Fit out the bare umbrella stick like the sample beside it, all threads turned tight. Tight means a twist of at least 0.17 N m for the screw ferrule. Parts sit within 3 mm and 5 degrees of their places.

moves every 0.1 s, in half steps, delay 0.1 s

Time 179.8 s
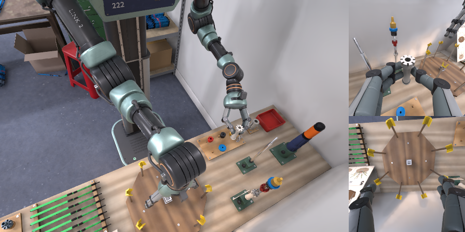C556 R507648287500600500590500544126t500425646i512574647m488574647e462599352 L571652346502537407400501498011t500515645i512487646m488487646e540621474

L567404477
L572410475502498501500
L576424473
L577440471
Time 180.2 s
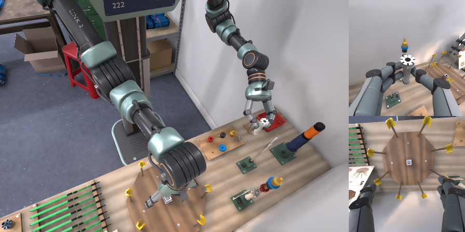C556 R507648287500600500590500544126t500425646i512574647m488574647e462600352 L586631340502538408400500498011t500515645i512487646m488487646e564614469

L565472476
L544502485501500498500
L524516493
L508514498
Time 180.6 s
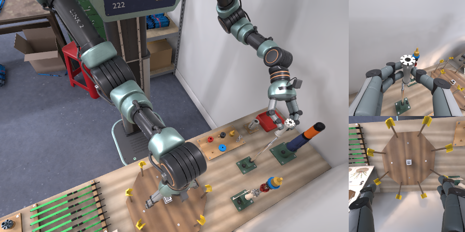C556 R508649287500600500590500544126t500425646i512574647m488574647e462600353 L598627336502539408400500498011t500515645i512487646m488487646e570611465

L500510500
L499504502
hold
hold
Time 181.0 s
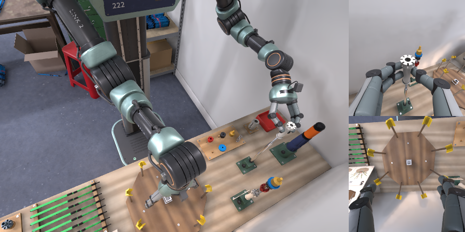C556 R507649287500600500590500544126t500425646i512574647m488574647e462600353 L600629335502539408400501498011t500515645i512487646m488487646e569612463

L497498501
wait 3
L495496502
hold
hold
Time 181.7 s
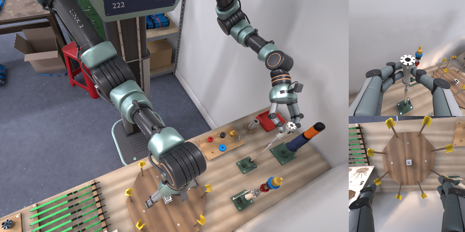C556 R507648287500600500590500544126t500425646i512574647m488574647e462600353 L600629335502539408400501498011t500515645i512487646m488487646e569612463

hold
L495510502
L495522502
L495534502502500501500
L495540502
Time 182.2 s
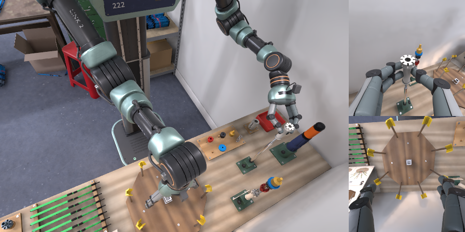C556 R507648287500600500590500544126t500425646i512574647m488574647e462600353 L600632335502539408400501498011t500515645i512487646m488487646e568613463

L496544503
L497546501
L497554501
L497566501
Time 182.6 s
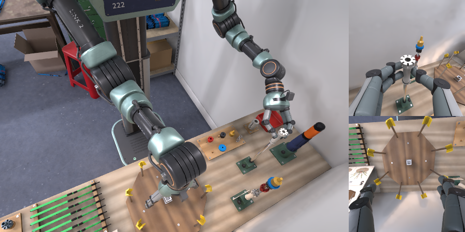C556 R507648287500600500590500544126t500425646i512574647m488574647e462600353 L599642335502539408400500498011t500515645i512487646m488487646e563617460

L497582501
L497588501
L497594501
L497594501
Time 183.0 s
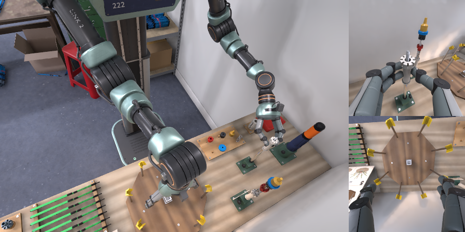C556 R507648287500600500590500544126t500425646i512574647m488574647e462600353 L599657335502539408400500498011t500515645i512487646m488487646e558619457

L497594501
L496590503
L496578503
L496558500t500492497i500506498m500506498
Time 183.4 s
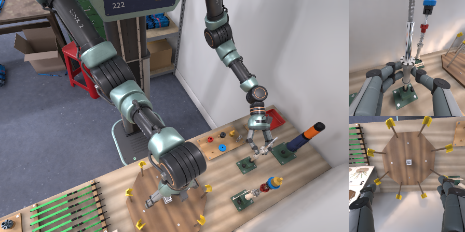C556 R507648287500600500590500544126t500425646i512574647m488574647e462600353 L599679335502539408400500498011t500515645i512487646m488487647e555621446

L496536500t500497499i500502499m500502499
L497514501t500501500i500499500m500499500
L497502501t500503500i500498500m500498500
Lt500504500i500497500m500497500
